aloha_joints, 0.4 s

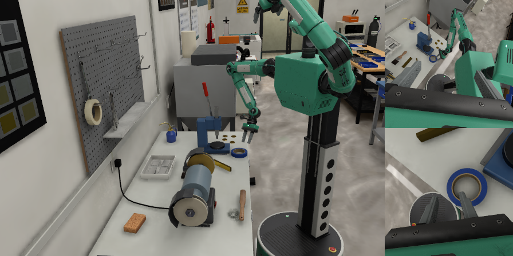R joints 28 84 -113 132 -40 -42 -66, 209 -343 103, 50 22 -84, 18 -97 -15, 43. L joints 123 29 -61 82 -29 93 -9, 385 39 932, -31 -68 -66, -95 21 23, 110. Torso joints 858. Camera 1436 1291 1029, -42 -83 -37, -88 47 -5
[2.155, 0.501, -1.056, 1.431, -0.506, 1.620, -0.157, 1.00, 0.483, 1.473, -1.969, 2.311, -0.701, -0.737, -1.153, 0.39, 0.858]

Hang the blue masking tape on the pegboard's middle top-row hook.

[2.155, 0.501, -1.056, 1.432, -0.506, 1.619, -0.156, 1.00, 0.474, 1.324, -1.973, 2.256, -0.588, -0.921, -1.344, 0.39, 0.858]
